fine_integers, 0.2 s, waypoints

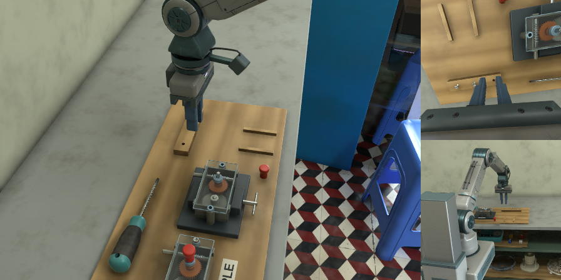R 667 -59 906, 0 0 -100, -5 100 0, 18. Camera 414 541 1438, 26 -70 -67, -94 -34 -1
66662,-5921,90583,860,-31387,-77,1778

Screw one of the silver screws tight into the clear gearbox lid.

67685,-7170,90071,3592,-31188,-74,1778
